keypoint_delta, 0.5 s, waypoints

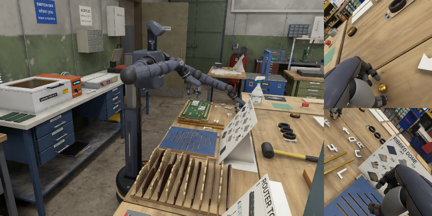R 206 382 1358, 0 100 0, 100 0 1, 19, tips 15 23 125, 15 71 125, 6 44 74, -10 40 66, -21 39 59. L 660 632 1764, 4 100 0, -98 4 18, 18, tips 15 -24 124, 16 -71 125, 6 -43 75, -9 -40 66, -21 -39 59. Base. Camera 653, 1 32 95, 100 -2 0

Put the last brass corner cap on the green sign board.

R500500500495500500504500500t500499499i500500500m500500500r500500500l500500500 L500508500508499498494500501t499495500i500506500m500500500r500500500l500499500 B500500500
